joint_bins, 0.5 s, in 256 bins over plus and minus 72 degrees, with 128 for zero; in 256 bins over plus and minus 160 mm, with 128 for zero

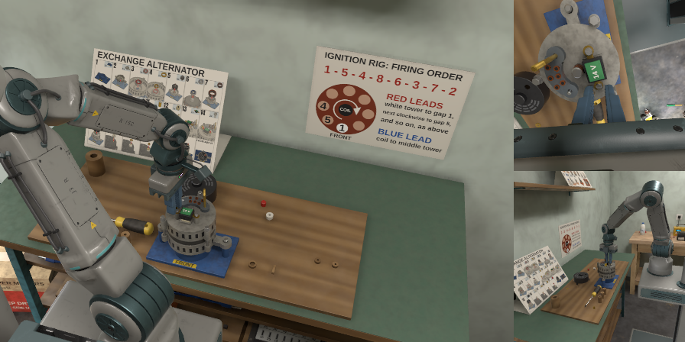R joints -80 34 -84 134 45 52 66, 391 61 184, 0 0 -100, -98 17 0, 15. Torso joints 590. Base. Camera -416 -314 1087, 73 17 -67, 26 -96 4

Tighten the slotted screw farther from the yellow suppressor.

133 119 122 128 116 127 113 34 128 128 128 128
